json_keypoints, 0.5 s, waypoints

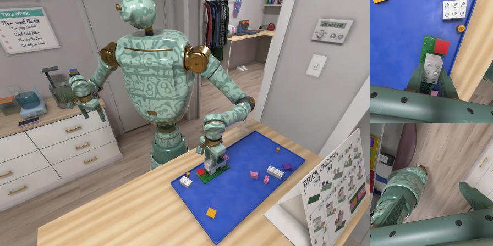R 241 -336 148, -3 0 -100, 0 -100 0, 110. L 317 359 92, 1 0 -100, -61 -80 -1, 30. Base. Camera 826 426 686, -76 -27 -60, -32 95 -3
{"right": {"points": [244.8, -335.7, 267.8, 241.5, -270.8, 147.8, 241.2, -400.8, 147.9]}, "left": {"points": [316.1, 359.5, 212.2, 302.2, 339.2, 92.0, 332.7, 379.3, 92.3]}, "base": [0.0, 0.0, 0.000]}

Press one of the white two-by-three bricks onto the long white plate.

{"right": {"points": [244.8, -335.8, 267.7, 241.5, -270.8, 147.7, 241.1, -400.8, 147.8]}, "left": {"points": [316.9, 359.5, 206.4, 306.1, 343.3, 86.3, 330.9, 375.4, 86.5]}, "base": [-0.2, -0.1, 0.000]}
